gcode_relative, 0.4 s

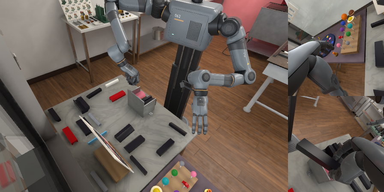R 428 -181 187, 0 -4 -100, -23 97 -4, 19, tips 17 28 123, 25 64 124, 6 63 124, -14 43 56. L 512 270 204, -2 16 -99, -92 -40 -4, 96, tips 17 27 115, 31 -121 114, 6 -122 115, -20 -122 112. Base. Camera 1104 291 854, -63 -35 -69, -53 84 6

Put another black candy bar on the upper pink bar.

T1 G91 G1 X-7.2 Y9.3 Z1.5 A0.0 B0.6 C7.9 S4.6
